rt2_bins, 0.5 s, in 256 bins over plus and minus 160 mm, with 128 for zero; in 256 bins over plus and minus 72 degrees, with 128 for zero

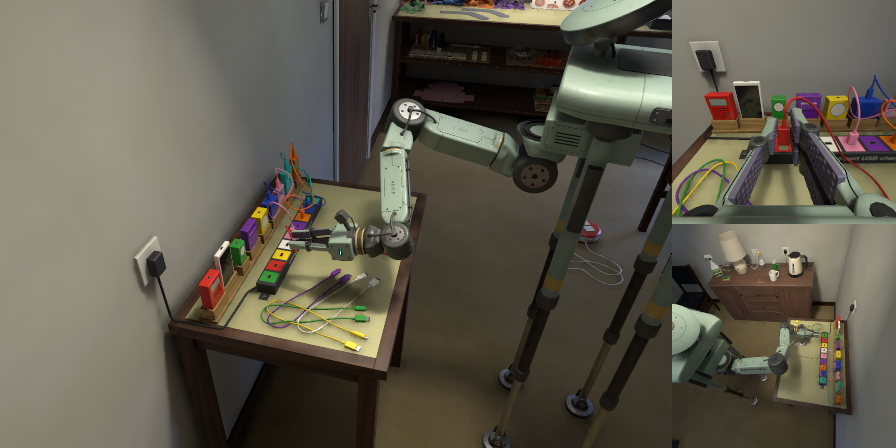R 701 441 122, 96 18 -19, 18 -98 -2, 16. Base. Camera 200 1275 872, 35 -73 -58, -90 -43 0

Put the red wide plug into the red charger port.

0 160 135 102 130 114 128 255 128 128 128
